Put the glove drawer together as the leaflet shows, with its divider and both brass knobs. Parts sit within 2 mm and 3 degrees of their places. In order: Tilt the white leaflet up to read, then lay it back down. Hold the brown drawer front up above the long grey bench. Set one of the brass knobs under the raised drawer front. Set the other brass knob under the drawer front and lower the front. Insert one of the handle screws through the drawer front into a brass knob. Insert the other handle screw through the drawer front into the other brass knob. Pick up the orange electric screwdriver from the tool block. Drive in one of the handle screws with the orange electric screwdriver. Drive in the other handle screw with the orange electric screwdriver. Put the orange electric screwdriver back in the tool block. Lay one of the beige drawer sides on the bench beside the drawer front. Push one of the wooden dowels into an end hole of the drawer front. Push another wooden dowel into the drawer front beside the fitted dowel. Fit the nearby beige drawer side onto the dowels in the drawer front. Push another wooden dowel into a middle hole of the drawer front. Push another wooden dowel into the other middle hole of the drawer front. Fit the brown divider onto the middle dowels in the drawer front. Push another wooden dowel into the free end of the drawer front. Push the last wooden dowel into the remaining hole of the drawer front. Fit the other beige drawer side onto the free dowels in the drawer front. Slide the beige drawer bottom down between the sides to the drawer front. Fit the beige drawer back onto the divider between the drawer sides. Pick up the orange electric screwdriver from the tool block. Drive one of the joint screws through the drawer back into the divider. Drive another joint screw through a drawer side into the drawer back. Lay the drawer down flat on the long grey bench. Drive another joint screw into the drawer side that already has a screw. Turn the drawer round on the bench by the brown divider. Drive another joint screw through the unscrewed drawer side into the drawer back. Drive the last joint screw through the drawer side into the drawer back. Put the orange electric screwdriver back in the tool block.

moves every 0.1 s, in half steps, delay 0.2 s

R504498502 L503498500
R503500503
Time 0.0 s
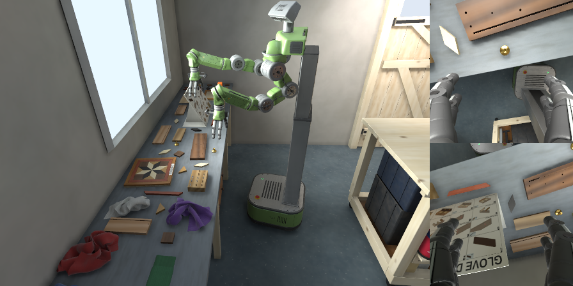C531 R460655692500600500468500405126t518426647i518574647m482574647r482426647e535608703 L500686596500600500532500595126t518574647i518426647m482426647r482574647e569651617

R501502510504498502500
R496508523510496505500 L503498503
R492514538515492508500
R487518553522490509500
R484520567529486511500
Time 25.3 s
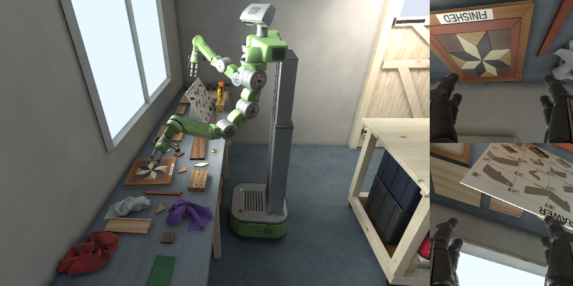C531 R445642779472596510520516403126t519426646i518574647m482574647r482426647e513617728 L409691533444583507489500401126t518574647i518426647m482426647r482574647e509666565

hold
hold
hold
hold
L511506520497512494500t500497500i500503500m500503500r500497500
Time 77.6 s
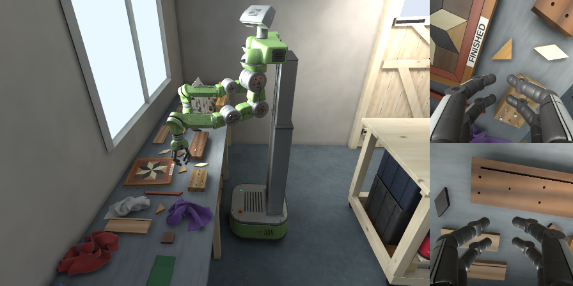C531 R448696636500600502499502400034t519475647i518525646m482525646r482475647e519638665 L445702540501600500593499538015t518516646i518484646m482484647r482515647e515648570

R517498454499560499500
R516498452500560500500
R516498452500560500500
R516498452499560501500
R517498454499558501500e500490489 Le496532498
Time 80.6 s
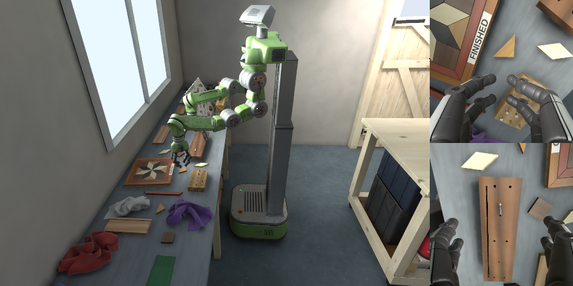C531 R459697597500600500400500507126t519425646i518574647m482574647r482427647e518631648 L445703538500600500592500539015t518516646i518484646m482484647r482515647e515653569

Ri500488500m500488500r500511500
Rt500508499i500489499m500489499r500510499
Rt500506500i500489500m500489500r500510500
Ri500489500m500489500r500511500
Rt500505500i500488500m500488500r500511500
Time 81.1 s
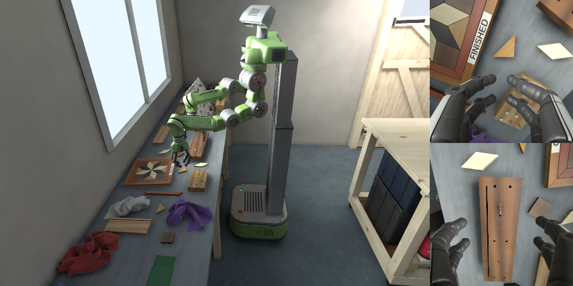C531 R459697597500600500400500507103t519440647i518560647m482560647r482440647e518631648 L445703538500600500592500539015t518516646i518484646m482484647r482515647e515653569

Rt500506500i500489499m500488499r500511500
Rt500507500i500488494m500488494r500511496
Rt500508500i500488488m500488488r500511491
Rt500508499i500487486m500488486r500512486
Rt500509495i500489490m500489490r500511488
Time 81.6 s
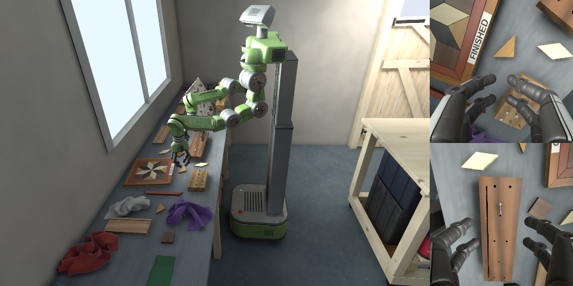C531 R459697597500600500400500507075t519450647i518541643m482541643r482457645e518631648 L445703538500600500592500539015t518516646i518484646m482484647r482515647e515653569

Rt500509491i500490495m500490495r500511492
Rt500509488i500491498m500490498r500510497
Rt500511489i500489499m500488499r500510499
Rt500509493i500495500m500495500r500511500
Rt500508496i500495500m500495500r500505500
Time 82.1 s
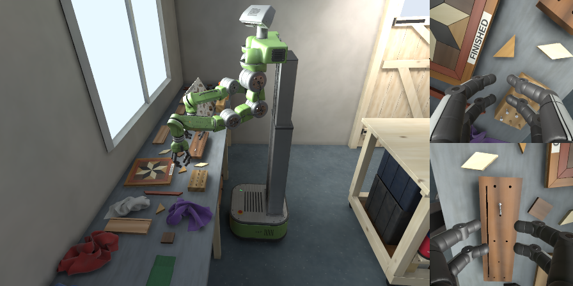C531 R459697597500600500400500507043t519465636i518524631m482524631r482475631e518631648 L445703538500600500592500539015t518516646i518484646m482484647r482515647e515653569

Rt500508499i500496500m500497500r500504500
Rt500508500r500502500
Rt500505500
Rt500505500
Rt500502500
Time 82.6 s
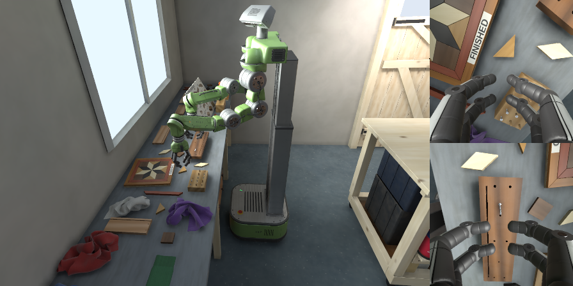C531 R459697597500600500400500507021t519479631i518516631m482517630r482483631e518631648 L445703538500600500592500539015t518516646i518484646m482484647r482515647e515653569

Rt500502499i500496499m500496499r500504499
Rt500502500i500500501m500499500r500501500
Rt500502499i500497499m500497499r500503499
Rt500501500i500502500m500502500r500498500
hold
Rm500502501
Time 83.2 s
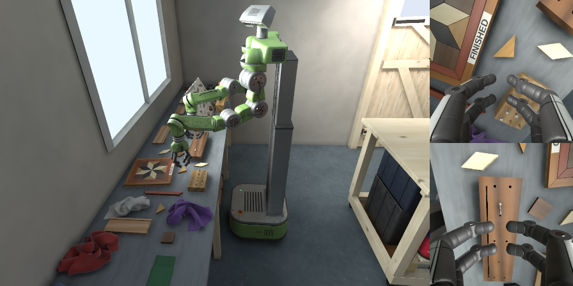C531 R459697597500600500400500507014t519484630i518514630m482514630r482486630e518631648 L445703538500600500592500539015t518516646i518484646m482484647r482515647e515653569

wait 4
R501498504
hold
hold
R503502503
R504522502
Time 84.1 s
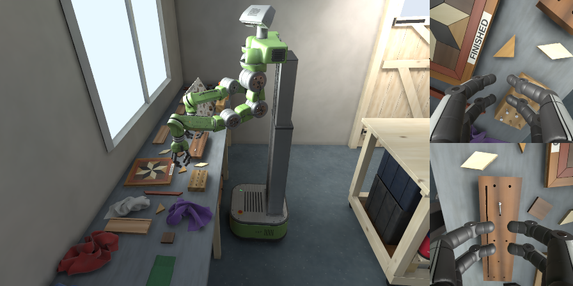C531 R459697598500600500400500507016t519484630i518516630m482516631r482484630e518631648 L445703538500600500592500539015t518516646i518484646m482484647r482515647e515653569

R504544502
R504556502
R503556503
R503554503
R504548502
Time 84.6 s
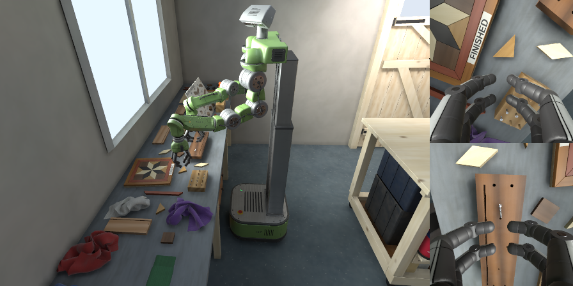C531 R459704598500600500400500507016t519484630i518516630m482516631r482484630e518635647 L445703538500600500592500539015t518516646i518484646m482484647r482515647e515653569

R504536502
R504526502
R501512501
hold
R501498501
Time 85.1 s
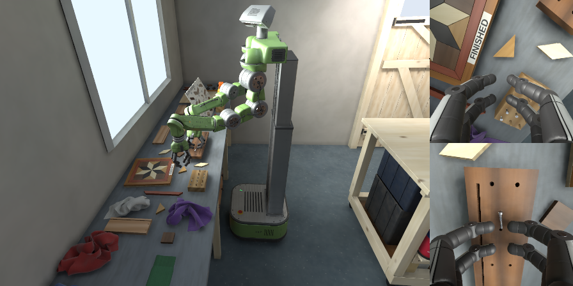C531 R460716598500600500400500507016t519484630i518516630m482516631r482484630e518640647 L445703538500600500592500539015t518516646i518484646m482484647r482515647e515653569

hold
hold
R501500504499494499500
R503502506499490499500e499512501
R501504504500492500500
R503504503
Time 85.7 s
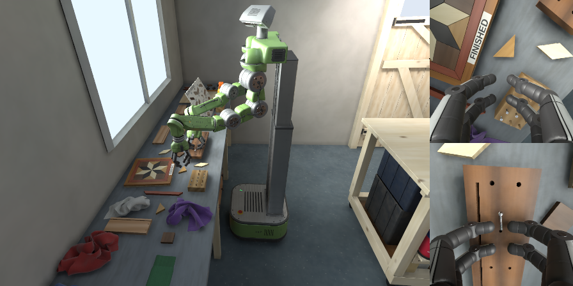C531 R459717598501600500400501505016t519484630i518516630m482516631r482484630e517640647 L445703538500600500592500539015t518516646i518484646m482484647r482515647e515653569

hold
hold
hold
hold
hold
hold
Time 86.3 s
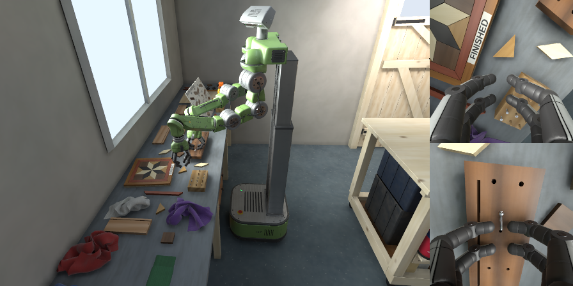C531 R459717598500600500400500502016t519484630i518516630m482516631r482484630e518642648 L445703538500600500592500539015t518516646i518484646m482484647r482515647e515653569

hold
Rt500504500i500496500m500496500r500504500
R501498501t500505500i500495500m500495500r500505500
Rt500505500m500495500
Rt500504500i500495500m500495500r500505500
Ri500495500m500495500r500505500
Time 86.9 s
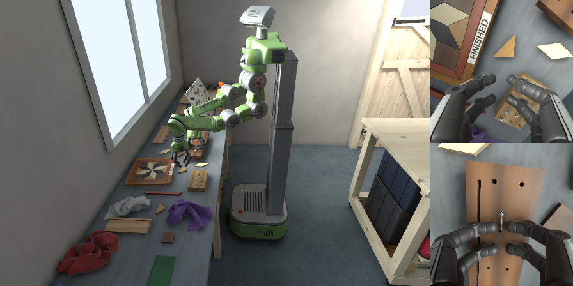C531 R459717598500600500400500502009t519488630i518513630m482513631r482487630e518642647 L445703538500600500592500539015t518516646i518484646m482484647r482515647e515653569

Rt500503500i500495500m500495500r500505500
R504498502t500503500i500495500m500495500r500505500
Rt500504500i500496500r500504500
Rt500500499i500499499m500499499r500501499
R501498501t500501498i500496497m500496497r500504497
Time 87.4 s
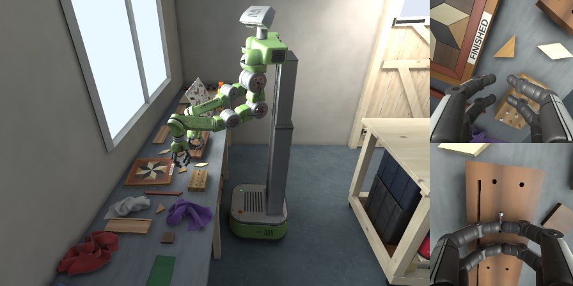C531 R459717598500600500400500502000t519492631i518507631m482507631r482493631e518642648 L445703538500600500592500539015t518516646i518484646m482484647r482515647e515653569

Rt500502498i500495496m500495496r500505496
Ri500495497m500494497
hold
Rr500505498
hold
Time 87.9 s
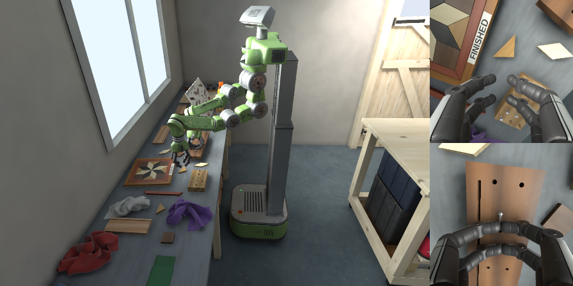C531 R459717598500600500400500502000t519492630i518506630m482506630r482494630e518642647 L445703538500600500592500539015t518516646i518484646m482484647r482515647e515653569

R503496503
R503490503
R503484503e501502501
R501480501e501506501 Le497500500
R501478501e500506500 Le499496499
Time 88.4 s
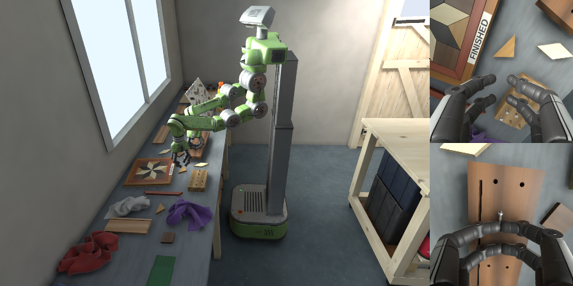C531 R459716598500600500400500502000t519492630i518506630m482506630r482494630e518642648 L445703538500600500592500539015t518516646i518484646m482484647r482515647e515653569

R501470501e500502500 Le499494499
R504464502e500502500 Le499496499
R503456500
R501458501
R501474501
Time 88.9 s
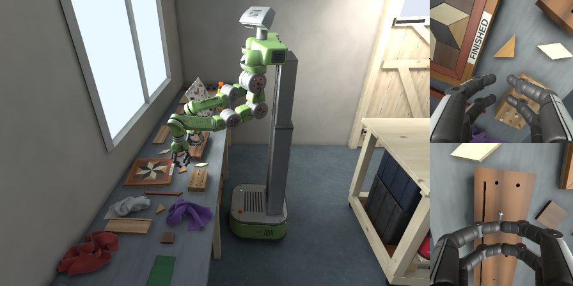C531 R460709598500600500400500502000t519492630i518506630m482506630r482494630e518643648 L445703538500600500592500539015t518516646i518484646m482484647r482515647e515653569

R503492503
hold
hold
R479484504494496511500 L494486520511494500500
R456470506487492521500 L483472541521488499500
R432460509482488531500 L470464558531482498500
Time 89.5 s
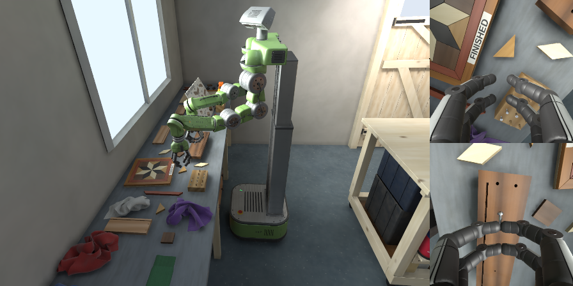C531 R459705598500600500400500502000t519492630i518506630m482506630r482494630e518641648 L445703538500600500592500539015t518516646i518484646m482484647r482515647e515653569

R418462512479484539500 L464464570541478497500
R409468511475484546500 L462468574547476494500
R406478511472484546500e508526523 L462474574550474494500e462470480
R405484513470484547500e502510523 L461480575550474494500e467490482
R406484514472482549500e505504523 L462480574551474493500e469504485
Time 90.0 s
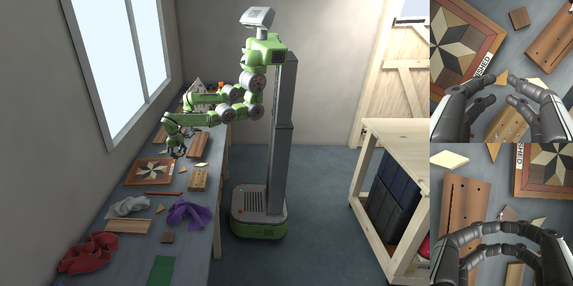C531 R441696599474595482404472494000t519492630i518506630m482506630r482494630e520646655 L437696554501596529585484551015t518516646i518484646m482484647r482515647e508642566

R415486514473484547500e505506523 L464480575551476493500e472512488
R426488512476488542500e501502518 L465480577550476492500e479520492
R442490511482492533500e498498513 L467482573545478493500e483520497
R459492509488494525500e496498507 L471484563541480494500e489522500
R477496505492496515500e496498504 L477486549534484495500e493524501
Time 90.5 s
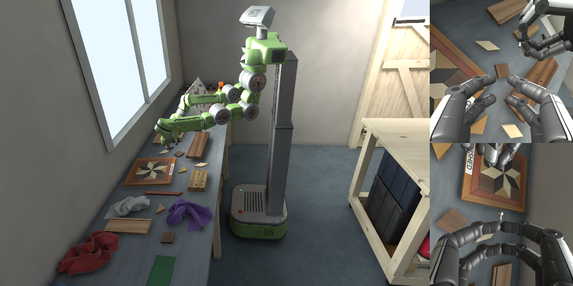C531 R416692601445572457423437492000t519492630i518506630m482506630r482494630e520648663 L427690574496574567570454555015t518516646i518484646m482484647r482515647e500642563

R494498503 L486490535524488497500e496520501
Re497498500 L494494520513494499500e497510500
L500496508
hold
hold
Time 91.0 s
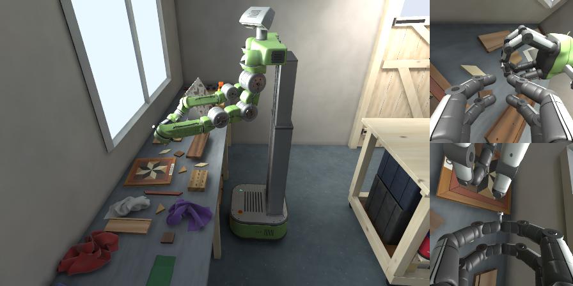C531 R410691602439562451431428494000t519492630i518506630m482506630r482494630e519647664 L421687586490555583561438549015t518516646i518484646m482484647r482515647e499647563

hold
hold
L503498503
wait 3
Re496488498 L500502511501500499500e493490501
L497504517e489492502
L495506521503502500500
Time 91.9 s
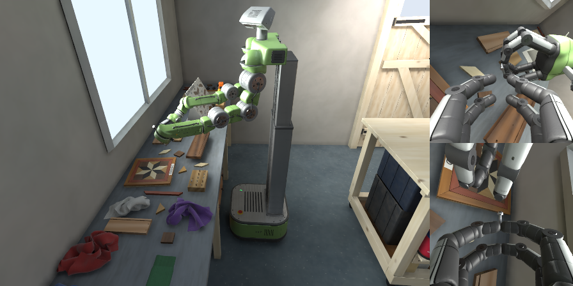C531 R410691602439562451431428494000t519492630i518506630m482506630r482494630e519647664 L421687586489555583562438549015t518516646i518484646m482484647r482515647e499647563

L497508520503502500500
L497502514
hold
hold
hold
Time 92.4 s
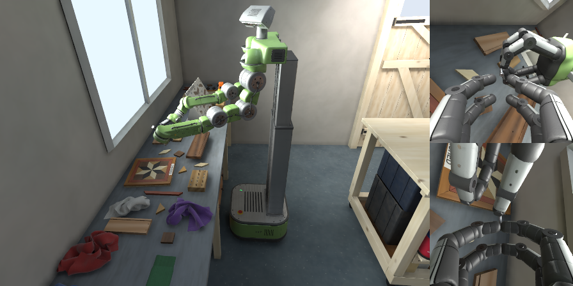C531 R410691602439562451431428494000t519492630i518506630m482506630r482494630e519646664 L419688590491553584562436547015t518516646i518484646m482484647r482515647e497646564

hold
Re496488498 L500500506e492488500
L497502511497502500500e489486502
L497502514e489492505
L500504514497502500500e491502505
Le493504501
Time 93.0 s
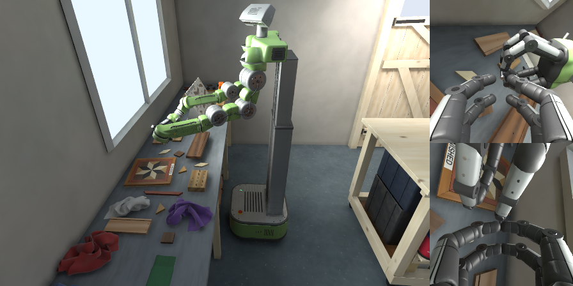C531 R410691602439562452431428494000t519492630i518506630m482506630r482494630e519644664 L418689591492554584562437547015t518516646i518484646m482484647r482515647e496644565

L501496504
L503498503500500500500
L503498503
Lt500497500i500503500m500503500r500497500
Lt500495500i500505500m500505500r500495500
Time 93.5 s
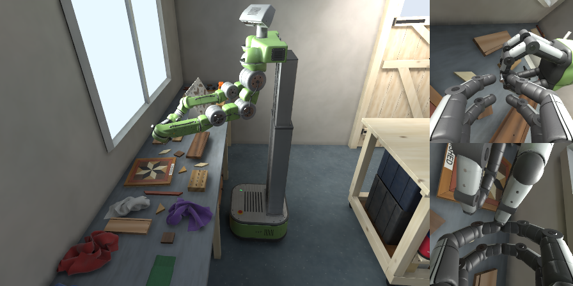C531 R410691602439562451431428494000t519492630i518506630m482506630r482494630e519644664 L418689593492554584562437547015t518516646i518484646m482484647r482515647e496645565

Lm500505500r500494500
Lt500495500i500505500m500505500r500494500
Lt500495500i500505500m500505500r500494500
Lt501500500i500502500m500505500r500494500
Lt500501500i500500499m500505500
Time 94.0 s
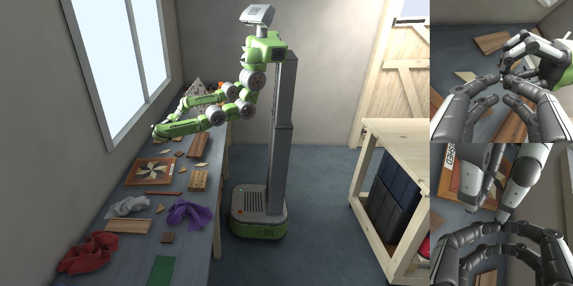C531 R410691602439562451431428494000t519492630i518506630m482506630r482494630e519644664 L418689593492554584562437547005t518510647i518489647m482490647r482509647e495645565

Lt500495498i500507497m500504498r500495497
Lt500492497i500509497m500507496r500493496
Lm500506496
Lm500506497
hold
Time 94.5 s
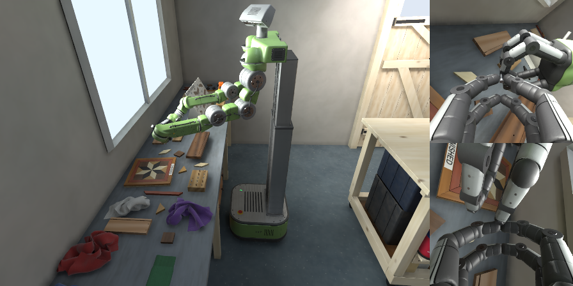C531 R410691602439562451431428494000t519492630i518506630m482506630r482494630e519644664 L418689593492554584562437547003t519509647i518490647m482493646r482505646e495645565

hold
Rt500502500i500497499m500497499r500503499
Rt500501500i500499500m500499500r500501500
Rt500499500i500501500m500501500r500499500
Rt500498499i500502499m500502499r500498499
Rt500497499i500503499m500502499r500498499
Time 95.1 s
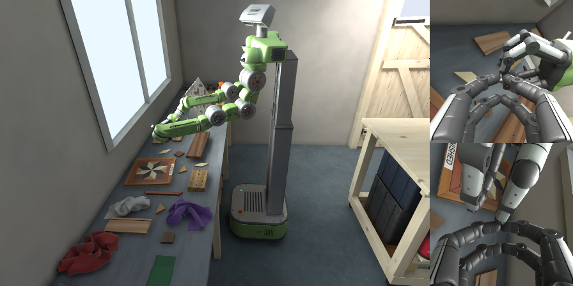C531 R410691602439562451431428494000t519492631i518506631m482506631r482493631e519644664 L418689593492554584562437547003t519509647i518490647m482493646r482505646e495645565

Rt500496500i500504500m500503500r500497500 Lt500498499i501505497m500504498r500496498
Rt500492500i500509500m500510500r500491500 Li501505498
Ri500509500r500491500 Li501505498
Rt500496500 Li501504498
hold
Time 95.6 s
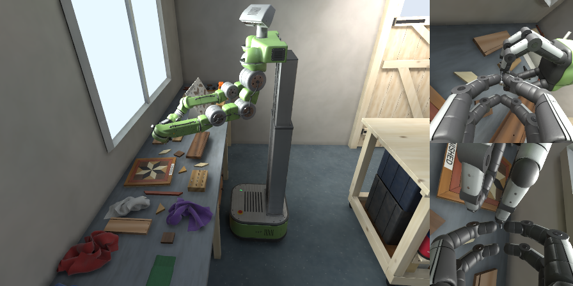C531 R410691602439562451431428494012t519485630i518513630m482513630r482487630e519644664 L418689593492554584562437547000t519508646i518492646m482493646r482505646e495645565

Rt500499501i500501501
hold
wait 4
Li501504499
Lt499497499i501504499
Li501504499
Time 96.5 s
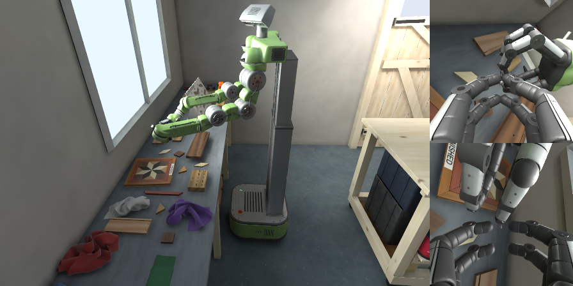C531 R410691602439562451431428494020t519482631i518518631m482518630r482482630e519644664 L418689593492554584562437547000t519508646i518492646m482493646r482505646e495645565

Li501505498
Lt500497499i501505498
R511488509 L506494492i501505498
R523470522499498501500 L512490478i501505498
R537450537e540504525 L519488468497502500500i501505498e505500487
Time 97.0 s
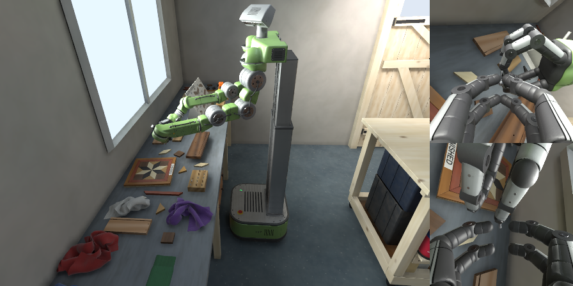C531 R410691602439562451431428494020t519482631i518518631m482518630r482482630e519644664 L418689593492554584562437547000t518508646i518491646m482493646r482505646e495645565

R549434547497498503500 L525492468493504501500i501505498
R551416545 L529504478487510504500
R541400532 L531518495477518508500
R520390509500500500500 L538532508466526510500
R492390486500502500500 L543538514459532511500
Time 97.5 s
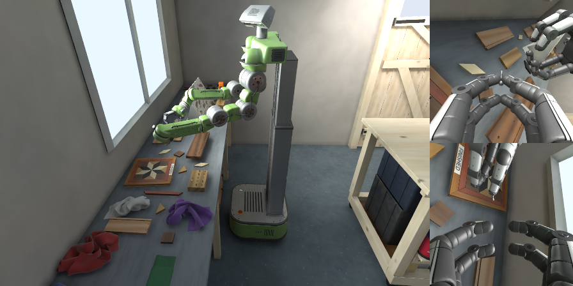C531 R419677610438561450433426494020t519482631i518518631m482518630r482482630e530644670 L422688586494558581564440547000t518508646i518491646m482493646r482505646e498644563

R473388471501502499500 L545534516456536511500
R467388468 L545526516454538510500
R468392472500500497500 L546518514454538510500
R471404478500500497500 L549510514454538510500
R475422482 L551502513453538511500
